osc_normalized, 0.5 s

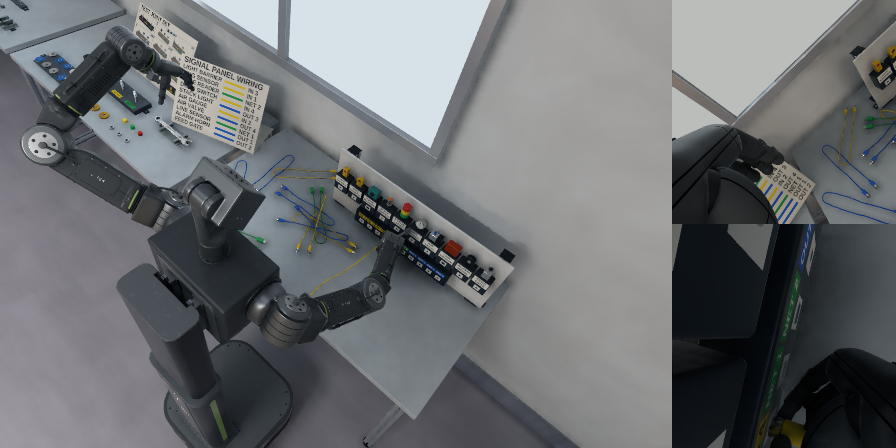R 700 -123 56, 55 71 -44, -4 -50 -86, 4, tips 12 26 90, 15 49 94, 5 38 53, -9 36 47, -18 35 43. L 289 445 587, 0 0 -100, -100 0 0, 81, tips 13 10 103, 18 -89 104, 3 -90 105, -11 -90 102, -24 -88 86. Base. Camera -248 -485 1390, 52 32 -79, 65 -75 13

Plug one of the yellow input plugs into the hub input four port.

[-0.016, -0.005, -0.010, 0.000, 0.000, 0.000, 0.65, 0.007, -0.033, 0.006, -0.008, 0.069, -0.010, 0.000, -0.010, 0.031, -0.002, -0.011, 0.021, -0.004, -0.005, 0.014, -0.001, 0.001, 0.000, 0.000, 0.000, 0.000, -1.00, 0.000, 0.000, 0.000, 0.000, 0.000, 0.000, 0.000, 0.000, 0.000, 0.000, 0.000, 0.000, 0.000, 0.000, 0.000, 0.000, 0.000, 0.000]
